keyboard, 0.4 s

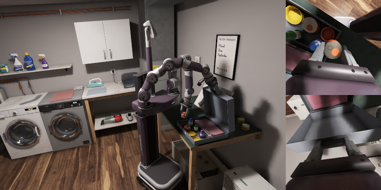R 550 508 1262, 46 88 11, -24 0 97, 70. L 325 749 1361, -23 97 -11, -54 -4 84, 55. Base. Camera 1724, -3 37 93, 100 8 0

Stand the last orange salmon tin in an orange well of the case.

R> x10 L> a13 f30 s34 k1 e3 l1 x10
